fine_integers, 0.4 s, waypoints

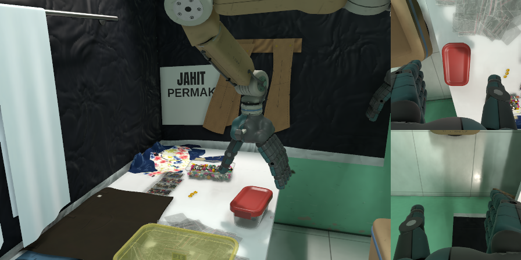R 668 15 260, 0 0 -100, 0 100 0, 156, tips 0 -96 181, 43 93 184, 14 93 184, -14 93 184, -43 93 184. L 223 487 155, 4 -3 -100, 16 99 -3, 156, tips 0 97 180, 43 -94 184, 14 -94 184, -14 -94 184, -43 -94 184. Camera -734 352 542, 92 30 -26, 31 -95 -2
66847,1520,26015,39,31410,-40,15640,0,-9584,18062,4273,9288,18367,1424,9288,18366,-1424,9288,18366,-4273,9288,18366,22300,48703,15546,2550,30896,-476,15640,0,9675,18045,4273,-9356,18356,1424,-9356,18356,-1424,-9356,18356,-4273,-9356,18356

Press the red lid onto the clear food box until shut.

done
